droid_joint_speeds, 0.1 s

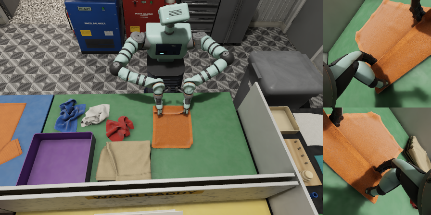R joints 92 48 -77 102 92 -92 104, 543 -81 833, -25 0 -97, 97 0 -25, 55, tips 13 7 105, 17 76 105, 4 75 105. L joints 111 51 -103 104 94 -69 102, 542 96 833, -26 0 -97, -97 0 26, 48, tips 12 -9 104, 18 -70 106, 4 -70 106. Torso joints 161. Base. Camera 1321 -165 1953, -58 7 -81, 6 100 5

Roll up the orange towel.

[-0.03, 0.03, 0.01, 0.07, -0.10, 0.04, 0.04, 0.27, -0.002, -0.012, 0.000, 0.012, -0.005, 0.010, -0.005, -0.006, 0.010, 0.00, 0.01, 0.00, 0.03, -0.06, 0.00, 0.05, 0.31, 0.005, 0.011, 0.000, 0.000, -0.015, 0.000, 0.000, -0.016, 0.000, 0.000, 0.000, 0.000, 0.00]
